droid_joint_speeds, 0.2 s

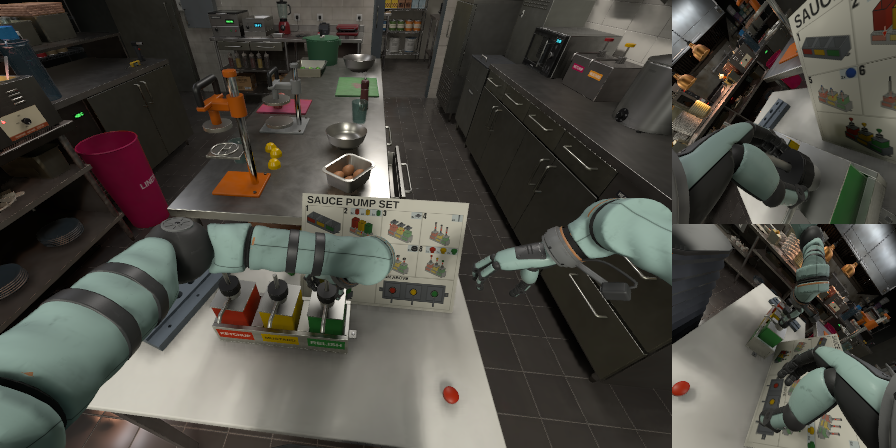R joints 38 74 -36 108 126 -76 -21, 416 -262 287, 0 0 -100, 26 97 0, 44, tips 12 11 105, 18 67 106, 3 67 106. L joints 74 22 -82 89 112 -144 -157, 443 65 194, 0 0 -100, -41 -91 0, 43, tips 12 -11 105, 20 -66 105, 5 -66 106. Torso joints 381. Base. Head 6 41. Camera 87 6 720, 74 8 -67, 10 -100 0

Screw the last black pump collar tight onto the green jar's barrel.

[-0.01, 0.01, 0.00, 0.00, 0.00, 0.00, -0.01, 0.45, 0.000, 0.000, 0.000, 0.000, 0.000, 0.000, 0.000, 0.000, 0.000, 0.15, -0.06, -0.12, -0.17, 0.32, 0.08, 0.36, 0.43, -0.001, 0.010, 0.000, -0.001, -0.008, 0.001, 0.000, -0.008, 0.001, 0.000, 0.000, 0.000, 0.00, 0.00, 0.00]
